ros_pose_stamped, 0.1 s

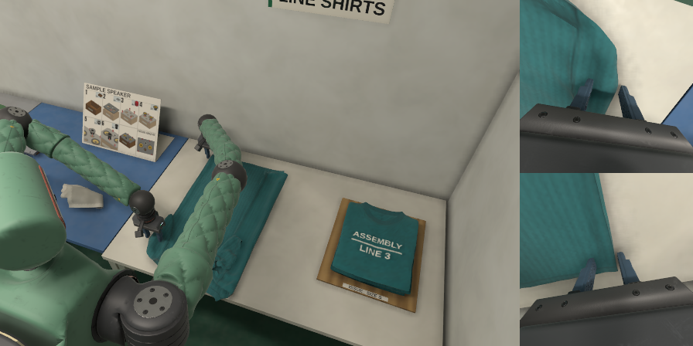R 1018 94 802, 6 0 -100, 0 100 0, 39. L 520 124 805, 0 0 -100, 1 100 0, 47. Base. Camera -169 -562 2059, 66 23 -72, 33 -94 0
right_pose: {position: {x: 1.0177, y: 0.0943, z: 0.8022}, orientation: {x: 0.002, y: 1.000, z: 0.002, w: 0.028}}
right_gripper: {position: 0.0395}
left_pose: {position: {x: 0.5198, y: 0.1244, z: 0.8049}, orientation: {x: -0.005, y: -1.000, z: 0.001, w: 0.001}}
left_gripper: {position: 0.0470}
base: {forward: 0.0000, left: 0.0000, turn_left: 0.000}

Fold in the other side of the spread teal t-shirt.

right_pose: {position: {x: 1.0182, y: 0.0948, z: 0.7987}, orientation: {x: 0.002, y: 1.000, z: 0.002, w: 0.028}}
left_pose: {position: {x: 0.5195, y: 0.1252, z: 0.8017}, orientation: {x: -0.005, y: -1.000, z: 0.001, w: 0.001}}
